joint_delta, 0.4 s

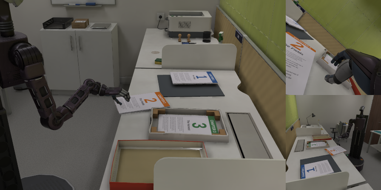R joints 3 10 -9 114 -44 -69 52, 501 -267 94, 43 -36 -83, 62 -55 56, 38, tips 13 14 105, 18 64 105, 3 65 105, -11 65 102, -23 65 91. Torso joints 643. Base. Camera -371 -1448 812, 59 69 -42, 76 -65 -1

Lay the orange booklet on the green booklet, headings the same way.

R476512284404213552764477t501514498i499491500m501494500r500496500l500497500
